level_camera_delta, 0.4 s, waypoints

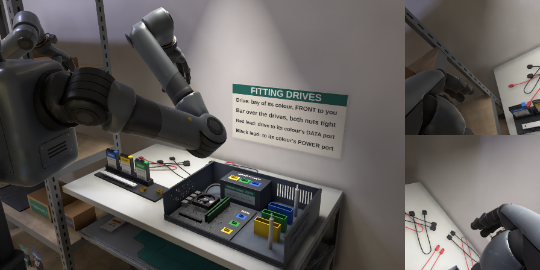R -107 210 1086, 0 100 0, 31 0 95, 96, tips 17 -13 122, 29 106 123, 6 107 125, -18 107 121. L -502 204 1186, 0 100 0, -31 0 -95, 96, tips 17 13 122, 29 -106 123, 6 -107 125, -18 -107 121. Base. Camera 636, -1 34 94, 100 3 0

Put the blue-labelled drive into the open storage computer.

R470530523500503500486t500511502i499488501m500488500r501488500 L500500500
